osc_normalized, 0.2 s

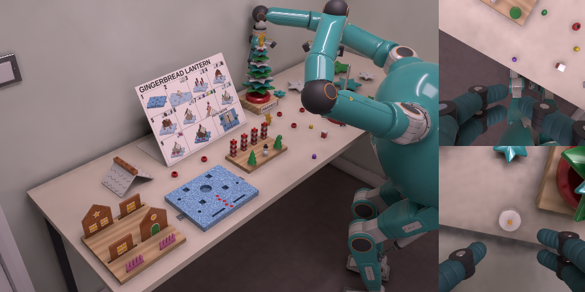R 676 -303 121, 0 1 -100, 20 98 1, 49, tips 0 -34 145, 12 33 146, -12 33 146. L 342 147 306, 0 0 -100, 0 -100 0, 9, tips 0 15 143, 12 -12 145, -12 -12 145. Base. Camera 253 1427 937, 27 -77 -58, -94 -33 0

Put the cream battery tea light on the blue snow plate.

[0.000, -0.001, -0.169, 0.000, 0.000, 0.000, 0.21, 0.000, 0.000, 0.000, 0.000, 0.000, 0.000, 0.000, 0.000, 0.000, 0.000, 0.000, 0.000, 0.000, 0.000, 0.000, 0.72, 0.000, 0.023, 0.013, 0.000, -0.027, 0.005, 0.000, -0.027, 0.005, 0.000, 0.000, 0.000]
